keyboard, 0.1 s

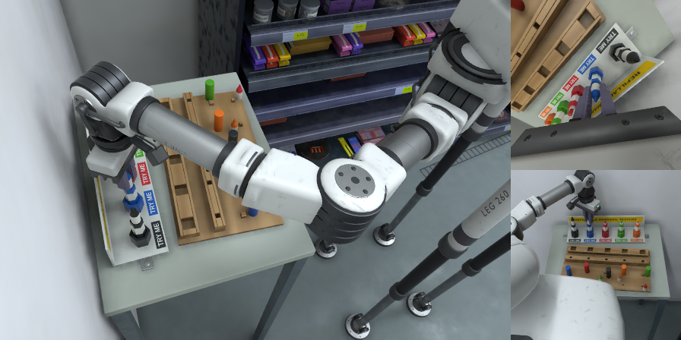R -168 660 417, 0 100 0, -26 0 -96, 16. Base. Camera 776, 9 82 56, 99 -11 0

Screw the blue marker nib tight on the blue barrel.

> q1 z10
